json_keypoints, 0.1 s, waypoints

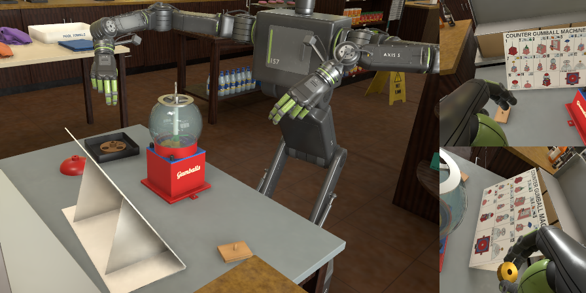R 552 -367 301, 1 -1 -100, 64 77 0, 20, tips 15 29 124, 23 65 125, 6 63 125, -10 42 56, -22 41 51. L 379 145 341, -1 -51 -86, -100 0 1, 70, tips 15 -5 125, 24 -89 125, 6 -90 125, -10 -41 66, -21 -39 60. Base. Camera 1319 616 722, -73 -53 -43, -60 80 5
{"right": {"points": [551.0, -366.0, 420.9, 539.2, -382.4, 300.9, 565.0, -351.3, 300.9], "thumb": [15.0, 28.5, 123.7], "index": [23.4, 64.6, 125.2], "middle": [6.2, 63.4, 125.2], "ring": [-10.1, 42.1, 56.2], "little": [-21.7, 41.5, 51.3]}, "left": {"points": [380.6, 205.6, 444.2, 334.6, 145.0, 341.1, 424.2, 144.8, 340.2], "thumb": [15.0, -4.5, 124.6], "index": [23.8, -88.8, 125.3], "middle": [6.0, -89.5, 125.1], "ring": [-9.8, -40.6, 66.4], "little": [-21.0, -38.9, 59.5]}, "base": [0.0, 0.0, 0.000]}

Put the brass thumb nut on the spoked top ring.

{"right": {"points": [537.8, -346.8, 446.2, 531.4, -358.0, 326.2, 544.1, -335.6, 326.2], "thumb": [18.6, 57.3, 112.7], "index": [21.9, 50.2, 120.7], "middle": [5.8, 48.3, 119.0], "ring": [-9.7, 41.0, 57.4], "little": [-21.3, 41.5, 51.3]}, "left": {"points": [380.6, 206.7, 444.6, 335.2, 146.1, 341.4, 424.0, 145.9, 340.7], "thumb": [15.3, -4.7, 124.6], "index": [23.4, -87.8, 125.4], "middle": [6.0, -89.7, 125.1], "ring": [-9.8, -40.7, 66.4], "little": [-21.6, -38.6, 59.6]}, "base": [-0.2, 0.5, 0.000]}
